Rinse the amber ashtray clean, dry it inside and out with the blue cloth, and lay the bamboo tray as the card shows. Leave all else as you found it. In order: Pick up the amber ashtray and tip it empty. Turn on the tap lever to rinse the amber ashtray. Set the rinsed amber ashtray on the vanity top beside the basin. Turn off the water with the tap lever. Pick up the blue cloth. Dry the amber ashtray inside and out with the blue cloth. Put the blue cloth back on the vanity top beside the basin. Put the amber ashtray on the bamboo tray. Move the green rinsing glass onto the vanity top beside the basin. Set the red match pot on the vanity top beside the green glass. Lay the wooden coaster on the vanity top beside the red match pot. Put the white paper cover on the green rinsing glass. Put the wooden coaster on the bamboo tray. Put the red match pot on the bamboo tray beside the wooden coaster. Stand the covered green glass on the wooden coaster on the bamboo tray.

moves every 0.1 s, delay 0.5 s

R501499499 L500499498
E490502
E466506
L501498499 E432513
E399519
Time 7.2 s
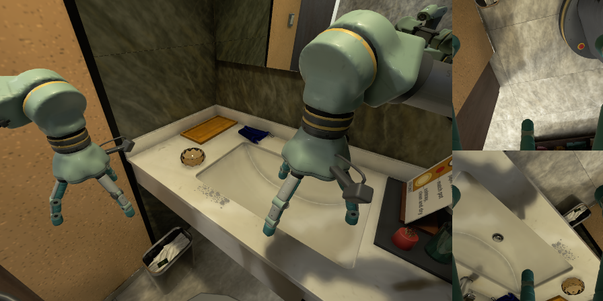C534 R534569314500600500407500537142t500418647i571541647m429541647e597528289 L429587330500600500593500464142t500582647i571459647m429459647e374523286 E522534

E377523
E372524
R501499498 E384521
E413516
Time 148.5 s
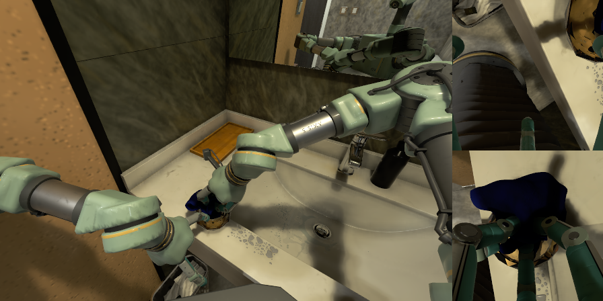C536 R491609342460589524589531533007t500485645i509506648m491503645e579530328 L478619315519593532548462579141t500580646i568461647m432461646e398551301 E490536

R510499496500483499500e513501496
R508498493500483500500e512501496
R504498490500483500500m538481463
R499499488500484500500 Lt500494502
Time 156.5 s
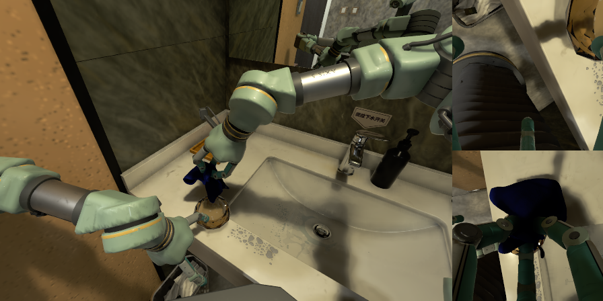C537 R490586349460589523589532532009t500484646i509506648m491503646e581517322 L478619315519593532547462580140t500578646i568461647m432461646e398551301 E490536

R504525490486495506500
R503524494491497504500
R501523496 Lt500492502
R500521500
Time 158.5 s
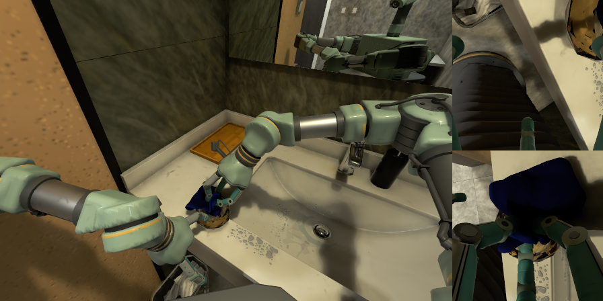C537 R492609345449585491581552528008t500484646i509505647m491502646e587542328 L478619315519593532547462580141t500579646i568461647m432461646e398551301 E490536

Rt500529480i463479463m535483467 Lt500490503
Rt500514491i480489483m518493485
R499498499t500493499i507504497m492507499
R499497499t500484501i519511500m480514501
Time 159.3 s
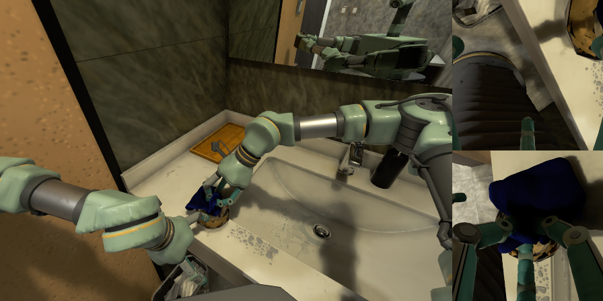C537 R492609345449585491581552528010t500482645i510506646m491503644e587541328 L478619315519593532547462580140t500578646i568461647m432461646e398551301 E490536

R505493500
R509488500
R512483501i498500501m501499500e509490494 Lt500491503
R515479502i494496501
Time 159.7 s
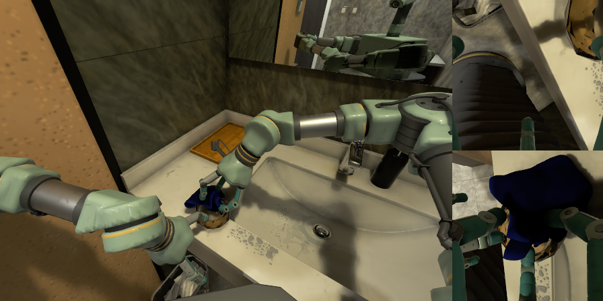C537 R492608345449585491581552528055t500463647i530516645m470518646e587541328 L478619315519593532547462579140t500578646i568461647m432461646e398551301 E490536

R516478502i493496500
R516478502t500508498i493495498m509495498 Lt500492502
R515479502t500517494i483490493m520489492 Lt500493502
R515479501t500499500i499499500m499501500
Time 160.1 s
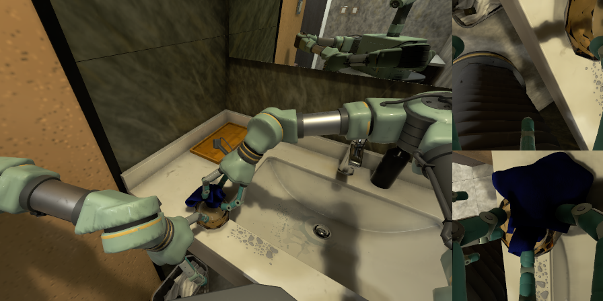C537 R495605345449585491581552528057t500467647i536521646m471517646e590540326 L478619315520592533547462579139t500577647i568461647m432461646e398551301 E490536

R514481501
R511485500m488507504
R507490500 Lt500494501
hold
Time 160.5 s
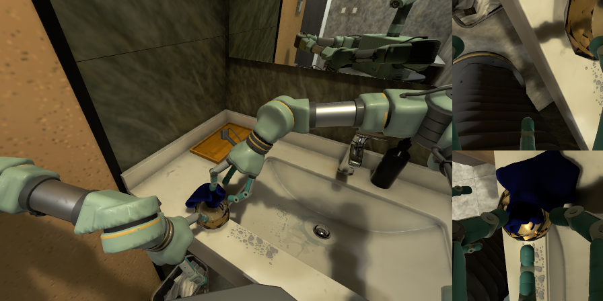C537 R500598346449585491581552528038t500474645i526515645m479512644e594536324 L478619315520592533547462579139t500577647i568461647m432461646e398551301 E490536

hold
hold
hold
R500501497500502502500t500503500i498499500m502499500 L499497498498501501500
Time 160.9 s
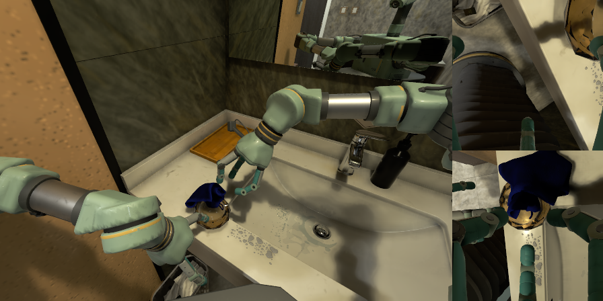C537 R504593347449585491581552528049t500467646i528516646m472516646e597534322 L478619315520592533547462579140t500577647i568461647m432461646e398551301 E490536

R500505495499505505500t500511500i491495500m510494500 L499490500497502502500
R501510492497509510500t500511500i490495500 L498478502495503503500
R501515489496512514500t500512500i490495500m510494500 L497467505494504504500
R501517486495514517500t500512500i490494500m510494500 L498461512493504505500t500502500
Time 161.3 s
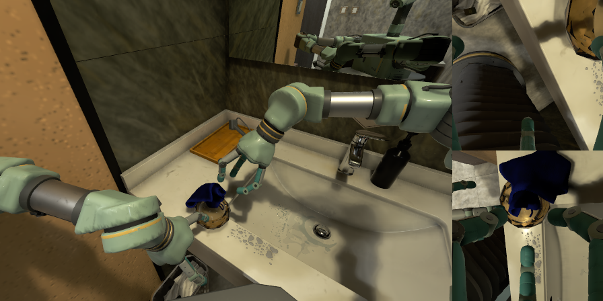C537 R504593347449585491581552528050t500467646i529516646m472516646e597534321 L478619315519593532547462579140t500578646i568461647m432461646e398551301 E490536

R501519485495515518500t500508500m507496500 L498460519492504505500t500506499
R501519485495516519500t500508497i489493495m511494495 L500464527491504506500
R501520486495516518500t500502500i498499500m503499500 L500471532491504506500t500504499
R499518488496513515500t500506497i492496496m508495496 L501487530492503505500
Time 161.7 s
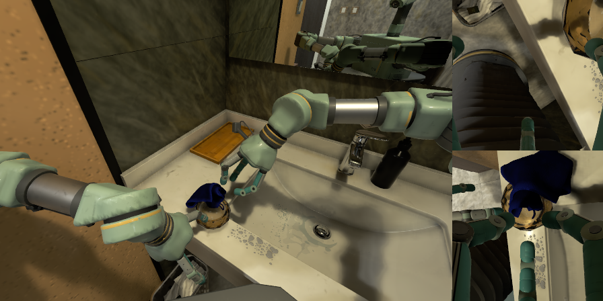C537 R504596345441580493578559520029t500479646i520512646m480511647e602539319 L477614315518594528550467580136t500572648i568461647m432461646e398546300 E490536

R498516490497509511500t500516491i481489487m519489487 L501503524494502504500
R496512494t500501499i499499499m502499499 L501519514
R495509496499502503500t500502500i497498499m504498499 L501527506
R494507498t500495503i504503504m495503504 L502527499
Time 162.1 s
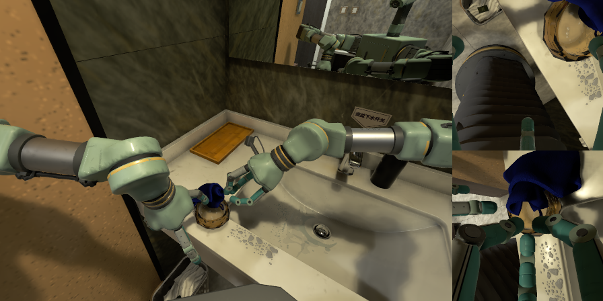C537 R504602341425567501567574504007t500488645i510506644m490506644e612549314 L476603323513597518556478580140t500577647i568461647m432461646e400536300 E490536

R494507498t500498501i502501502m498501501e495500505 L503524494500500500500
R495507499t500497502i503502503m497502502e493502506 L504520491
R495506499m498501501 L504517490e505509504
R496505499 L503515490
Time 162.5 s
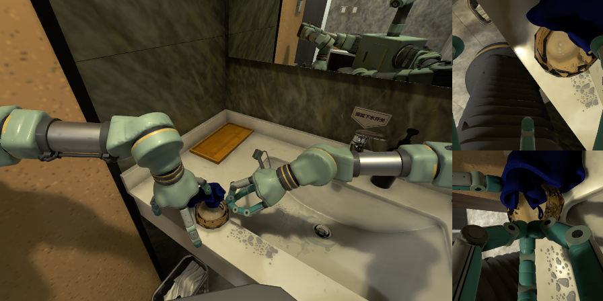C537 R503607339420559505559581496000t500491644i507504643m493504644e614555312 L477606329510599513558484580140t500578647i568461647m432461646e404538303 E490536

R496503499 L503513490
R498502499 L502512491
L502512492
L501509494
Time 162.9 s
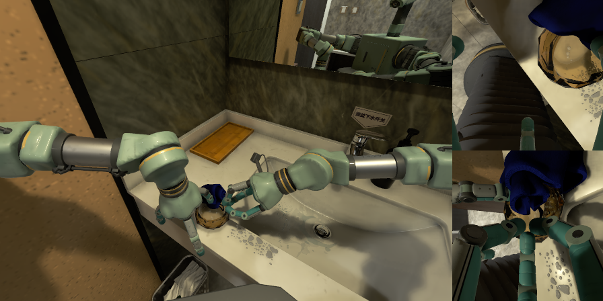C537 R502609339419559505559581496007t500488646i510506646m491505646e613555313 L478613327509599513558484580140t500578647i568461647m432461646e405542304 E490536

L501507495
Ri500502500m500502501
Ri500503500
hold
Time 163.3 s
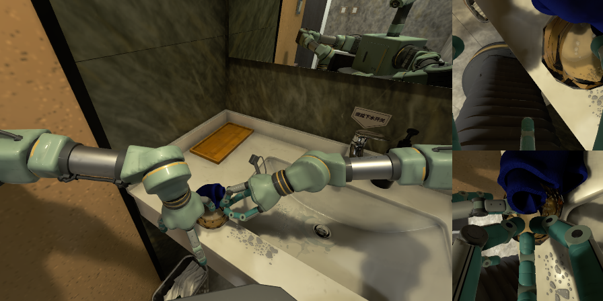C537 R501610339419559505559581496007t500488647i510505646m490505646e612556314 L479618324509599513558484580140t500578647i568461647m432461646e406545305 E490536

Ri501503501m499503501
Ri501503501
Ri501504501
Rm499504502
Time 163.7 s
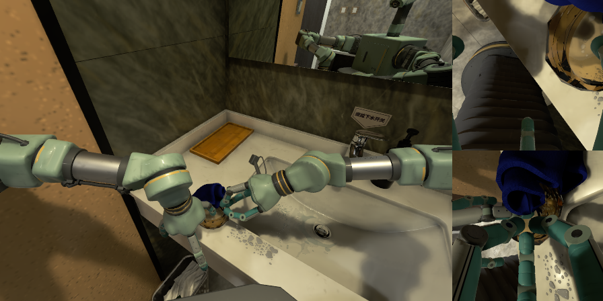C537 R501610339419559505559581496007t500488647i510504646m490505646e612556314 L479620324510599513558484580140t500578647i568461647m432461646e406546305 E490536

R499499498t500492500i509509501m491509501 L499498498
R501498498t500483500i519514501m481514501 L499496497
R503496498t500483500i522516501m477516500 L498493494501499500500
R507494498t500489500i521515501m479515500 L497490490
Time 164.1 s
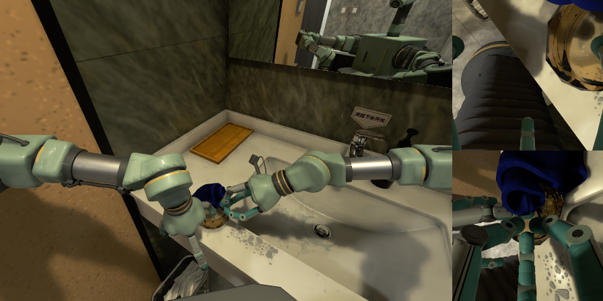C537 R501610339419559505559581496007t500488647i510505646m490505646e612556314 L479620323510599513558484580140t500578647i568461647m432461646e406546305 E490536

R508491498500501500500i511508500m489507500 L496484488502499500500
R509488498501502501500i499498500m501498500 L496478487
R507488499501504504500i494494501m506495501 L494473486
R503490501502506507500i494495501 L492473483
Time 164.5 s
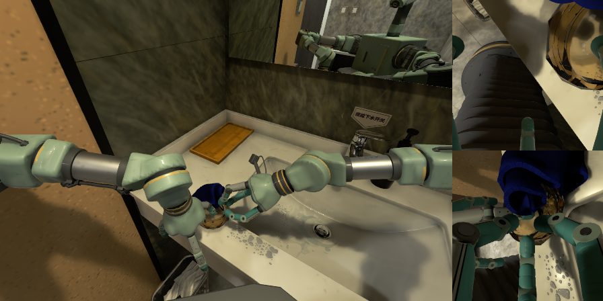C537 R502610339419559505559581496035t500474647i522513646m478513646e613555314 L479620323509599513558484580140t500578647i568461647m432461646e406546305 E490536

R500492504502508509500i496497500m504497500 L490474480
R498493505502510510500 L487477477
R497493505502510511500 L487481478
R496493503502510511500 L489486482
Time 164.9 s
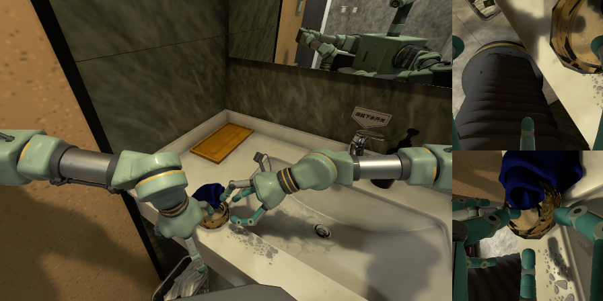C537 R505607339419558507558582495051t500470647i530518647m470518646e616555311 L478614319509598515557483580140t500578647i568461647m432461646e404541304 E490536

R496493503502510511500 L492491487
R496493503502510511500
R495495505502509510500
R492498506502507507500
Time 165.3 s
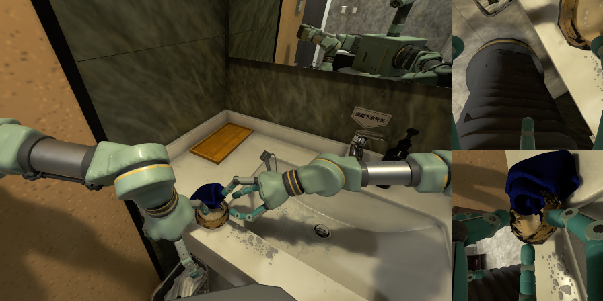C537 R504605341414549516548587492045t500470647i526516647m474515647e618556308 L475606313509598515557483580140t500578647i568461647m432461646e400536300 E490536

R488501506
R484503505501502502500
R485504504
R488503503
